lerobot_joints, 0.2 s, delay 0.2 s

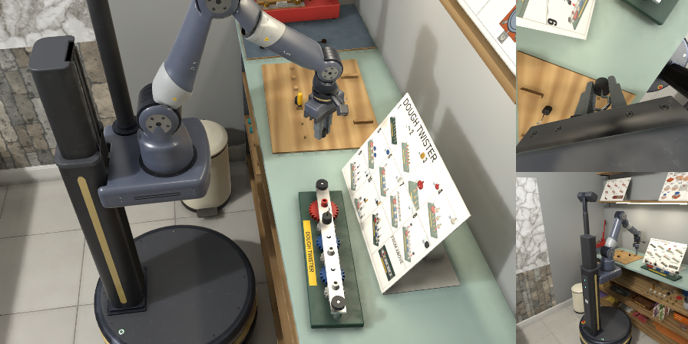R joints 2 33 91 0 55 51, 495 -17 120, 0 0 -100, -80 -60 0, 24. Torso joints 503. Base. Camera 192 -1176 1162, 7 70 -71, 99 -12 -2
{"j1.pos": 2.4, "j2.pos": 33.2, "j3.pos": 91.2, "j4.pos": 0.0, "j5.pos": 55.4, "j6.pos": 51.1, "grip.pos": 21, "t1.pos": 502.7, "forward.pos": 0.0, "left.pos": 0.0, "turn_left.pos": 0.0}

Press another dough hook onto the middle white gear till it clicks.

{"j1.pos": 15.6, "j2.pos": 32.0, "j3.pos": 90.3, "j4.pos": -0.6, "j5.pos": 57.4, "j6.pos": 24.6, "grip.pos": 0, "t1.pos": 502.7, "forward.pos": 0.0, "left.pos": 0.1, "turn_left.pos": 0.0}
